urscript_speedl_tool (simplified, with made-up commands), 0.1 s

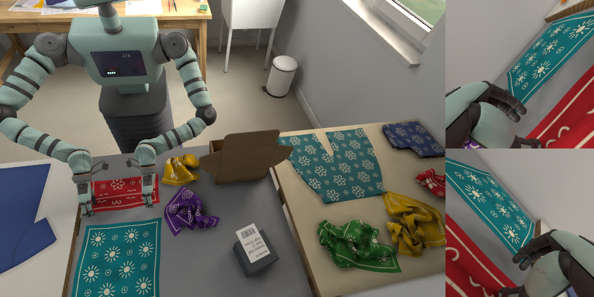R -447 903 354, 5 97 -25, 17 -26 -95, 35, tips 13 15 104, 18 63 105, 4 63 105. L -236 902 393, 5 97 -25, -17 25 95, 36, tips 13 -15 105, 18 -64 105, 3 -63 105. Base. Camera 1704, 5 80 59, 100 -6 0

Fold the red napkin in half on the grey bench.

right: speedl(in_tool([0.005, 0.029, 0.012, 0.00, 0.00, 0.00]), a=5)
right: rq_move(143)
right: set_thumb([0.000, 0.000, 0.000])
right: set_index([0.000, 0.000, 0.000])
right: set_middle([0.000, 0.000, 0.000])
left: speedl(in_tool([0.006, -0.024, 0.011, 0.00, 0.00, 0.00]), a=5)
left: rq_move(142)
left: set_thumb([0.000, 0.000, 0.000])
left: set_index([0.000, 0.000, 0.000])
left: set_middle([0.000, 0.000, 0.000])
set_base([0.000, 0.000, 0.00])
